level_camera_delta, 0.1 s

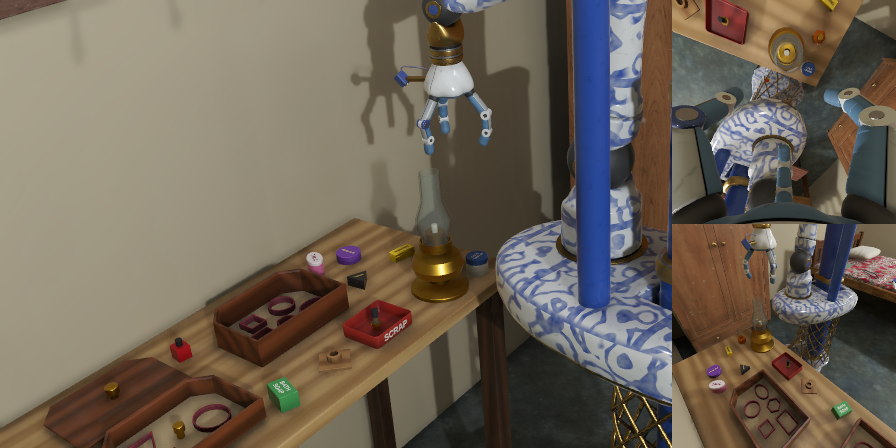R 136 642 1642, -1 100 1, 79 0 61, 99, tips 0 -58 146, 50 29 146, -50 29 147. Base. Camera 978, -6 43 90, 99 13 0

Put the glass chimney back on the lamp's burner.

done
